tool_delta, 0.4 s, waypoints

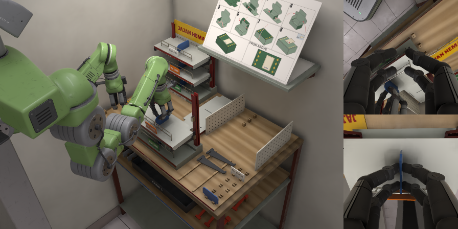R -106 1021 1223, 0 100 8, 69 5 -73, 0, tips 19 -5 146, 18 7 146, -18 6 145, -18 -6 146. L -277 962 1236, 6 100 6, -6 -6 100, 13, tips 19 14 146, 18 -15 147, -18 -15 146, -18 15 147. Base. Camera 2062, -4 64 77, 100 6 0

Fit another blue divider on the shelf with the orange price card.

R500497502499500500500t500525485i500466476m500466477r500535476 L500500500500500500499t500500500i500500500m500500500r500500500 B500500500
